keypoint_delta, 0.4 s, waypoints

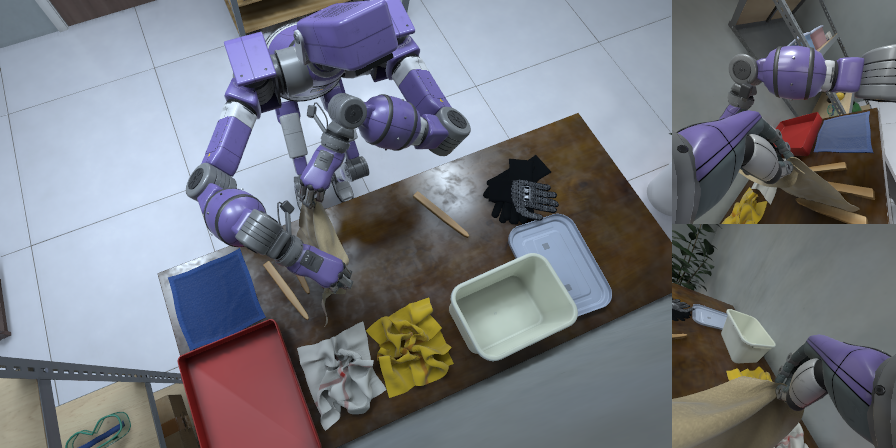R 3 940 224, 30 94 -14, 85 -33 -41, 0, tips 16 43 121, 23 56 124, 6 56 123, -10 43 56. L -63 942 419, -14 94 -29, 41 33 85, 0, tips 16 -43 123, 24 -56 125, 6 -55 125, -10 -43 56. Base. Camera 1200, 0 94 35, 100 0 0

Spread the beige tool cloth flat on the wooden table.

R531542506484504505492504501t501505498i499496499m500498499r500499500 L522542504507504514503503505t501491497i499506498m500505498r500501501 B500500500
